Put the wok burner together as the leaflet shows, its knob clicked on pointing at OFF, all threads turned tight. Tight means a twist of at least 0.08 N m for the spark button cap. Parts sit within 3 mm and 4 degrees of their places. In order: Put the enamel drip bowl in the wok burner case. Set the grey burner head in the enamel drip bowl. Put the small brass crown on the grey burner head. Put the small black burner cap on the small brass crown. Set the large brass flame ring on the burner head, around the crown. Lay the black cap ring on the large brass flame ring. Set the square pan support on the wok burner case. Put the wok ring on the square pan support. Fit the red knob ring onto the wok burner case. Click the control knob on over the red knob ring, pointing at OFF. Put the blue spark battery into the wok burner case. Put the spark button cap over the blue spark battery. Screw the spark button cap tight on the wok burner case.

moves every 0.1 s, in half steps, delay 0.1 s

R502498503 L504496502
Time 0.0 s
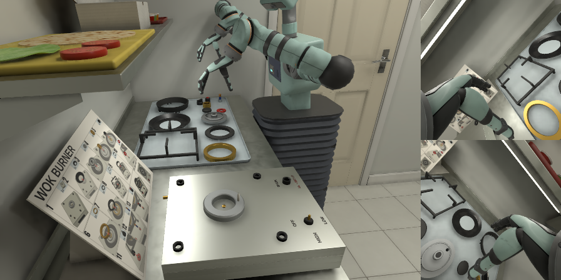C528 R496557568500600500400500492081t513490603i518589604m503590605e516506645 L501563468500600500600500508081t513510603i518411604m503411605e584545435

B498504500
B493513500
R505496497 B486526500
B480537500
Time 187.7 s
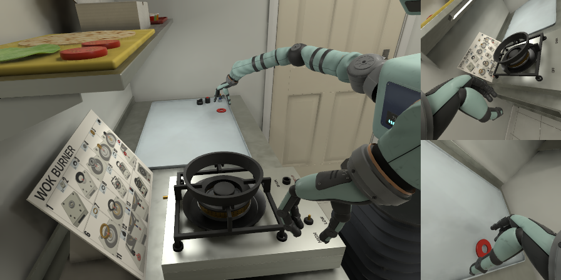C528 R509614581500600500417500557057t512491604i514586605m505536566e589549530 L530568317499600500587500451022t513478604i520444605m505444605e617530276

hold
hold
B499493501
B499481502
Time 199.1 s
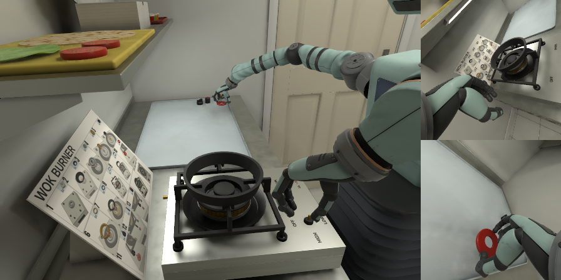C528 R510617582499600501415499552030t514511592i513569592m505538554e593546543 L530568327500600499588500452022t513478604i520444605m505444605e618530286

R525474384499486498500
R525482377499484498500
R524484375497482499500
R523484376497482499500
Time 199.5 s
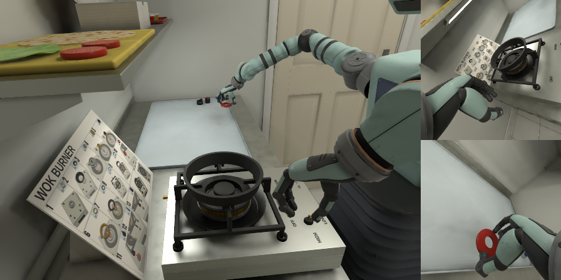C528 R515613556500600501409499542030t514511592i513569592m505538553e603537544 L530569326500600500588500452022t513478604i520444605m505444605e618530286

R524484375499484498500
R524484375499484498500
R524484378498482501500
R524484378497482499500
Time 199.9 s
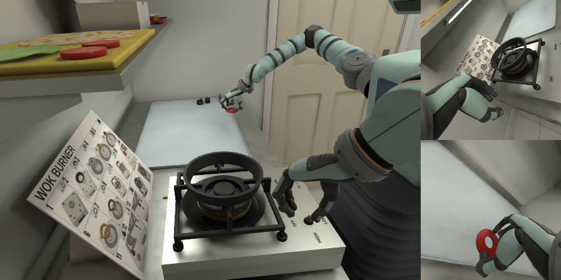C528 R520609529499600501405499531030t514511592i513569592m505538553e606534544 L530568326500600500588500452022t513478604i520444605m505444605e618530286

R524484375499484498500
R523484376499484498500e467502491
R524484378497482499500
R524482378499482498500
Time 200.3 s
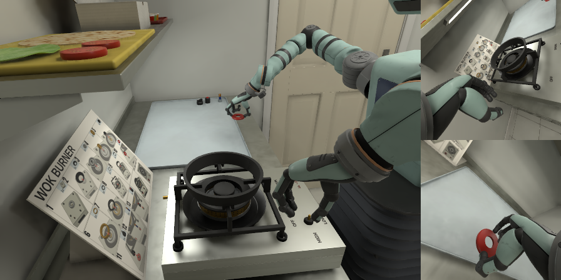C528 R525606502499600500402499518030t514511592i513569592m505538553e601534543 L530569326500600500588500452022t513478604i520444605m505444605e618530286

R524484378499484498500
R524484378500484500500
R525484379500484500500
R525482379497484499500
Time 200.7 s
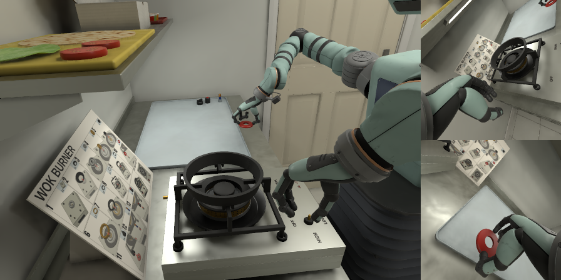C528 R530603475500600501400500506030t514511592i513569592m505538553e586538537 L530568326500600500588500452022t513478604i520444605m505444605e618530286

R525484379497484499500
R523484380500484500500e409504430
R523484380500482500500e412498412
R525482379500482500500
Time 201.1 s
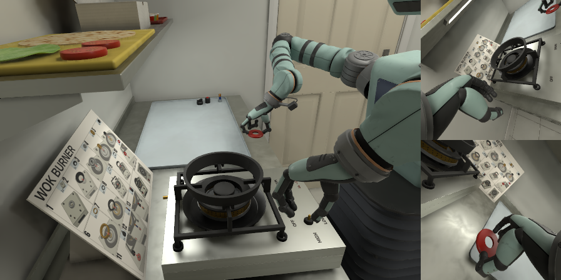C528 R535600448500600501400500494030t514511592i513569592m505538553e566539522 L530569326500600500588500452022t513478604i520444605m505444605e618530286

R525482379498484501500t499510497i502488497m500500499
R525484379497484499500
R525484379499484498500
R524484382500484500500
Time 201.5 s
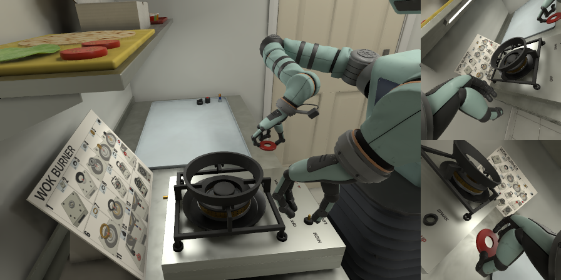C528 R540597421500600501402500482030t514511592i513569592m505538553e552537497 L530569326500600500588500452022t513478604i520444605m505444605e618529286

R524484382498484501500
R524482382497484499500
R524482389497484499500
R515488434
